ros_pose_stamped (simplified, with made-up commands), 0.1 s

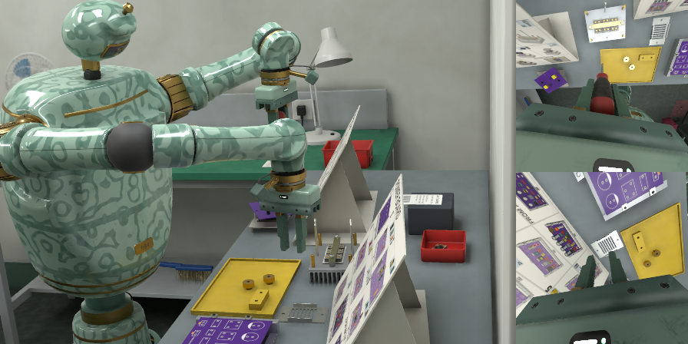R 545 4 174, -1 -1 -100, -100 -7 1, 25. L 374 249 320, -1 1 -100, 5 -100 -1, 29. Base. Camera 1320 -1195 754, -55 78 -29, 83 55 -8
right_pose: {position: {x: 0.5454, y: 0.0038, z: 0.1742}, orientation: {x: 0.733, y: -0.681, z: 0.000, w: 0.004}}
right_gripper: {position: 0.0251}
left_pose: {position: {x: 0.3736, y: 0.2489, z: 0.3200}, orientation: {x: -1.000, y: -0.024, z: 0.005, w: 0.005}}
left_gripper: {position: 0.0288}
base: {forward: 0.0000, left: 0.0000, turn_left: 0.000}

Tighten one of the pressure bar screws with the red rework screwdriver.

right_pose: {position: {x: 0.5451, y: 0.0061, z: 0.1742}, orientation: {x: 0.732, y: -0.681, z: 0.002, w: 0.005}}
left_pose: {position: {x: 0.3734, y: 0.2515, z: 0.3197}, orientation: {x: -1.000, y: -0.024, z: 0.004, w: 0.003}}
left_gripper: {position: 0.0194}
base: {forward: 0.0004, left: -0.0045, turn_left: -0.015}
